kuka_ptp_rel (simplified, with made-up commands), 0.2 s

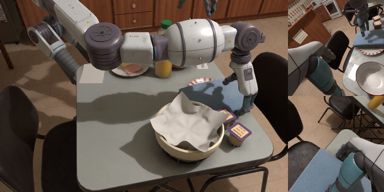R joints 115 24 -77 67 62 -91 79, 933 -117 774, -29 24 -93, 72 -58 -37, 107, tips 21 -6 153, 30 122 155, 6 122 154. L joints 117 54 -66 134 61 -96 72, 634 149 956, 0 0 -100, -100 0 0, 119, tips 22 14 152, 30 -130 154, 6 -130 154. Torso joints 280. Camera 993 -887 1413, -38 63 -68, 86 52 0

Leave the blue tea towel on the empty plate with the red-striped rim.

R: PTP_REL {A1 0.10, A2 0.70, A3 -0.90, A4 2.48, A5 0.54, A6 -0.21, A7 1.94}
R: GRIP(107.7)
